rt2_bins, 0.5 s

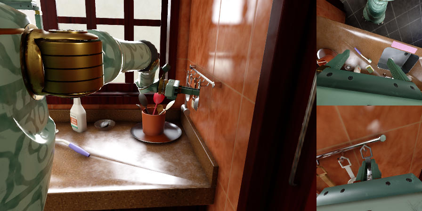R 490 -624 1244, -30 -95 -10, -96 30 1, 13. L 411 -20 1451, 0 0 -100, 0 100 0, 110. Camera -392 -324 1495, 93 -15 -32, -15 -99 3

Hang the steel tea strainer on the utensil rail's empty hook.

0 126 114 116 117 131 128 254 128 128 128 128 128 128 0
